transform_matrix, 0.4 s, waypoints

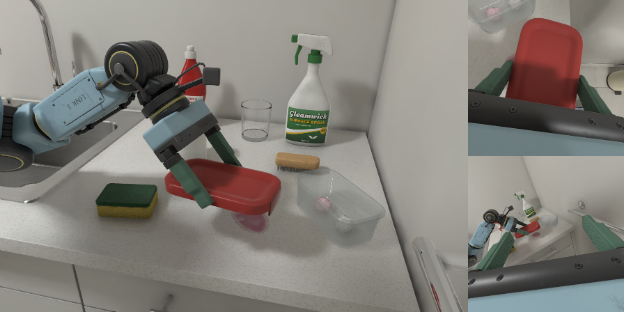R 368 -43 309, 39 92 -7, 91 -40 -11, 110. L 352 416 103, 63 -13 -77, -19 -98 1, 97. Camera 465 -27 375, -18 88 -45, 98 21 2
right matrix: 0.128 0.910 0.394 0.368 0.020 -0.400 0.916 -0.043 0.992 -0.110 -0.070 0.309; gripper: 0.110
left matrix: 0.752 -0.194 0.630 0.352 -0.145 -0.981 -0.129 0.416 0.643 0.006 -0.766 0.103; gripper: 0.097

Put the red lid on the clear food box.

left matrix: 0.673 -0.471 0.571 0.380 -0.356 -0.882 -0.308 0.427 0.649 0.004 -0.761 0.118; gripper: 0.092
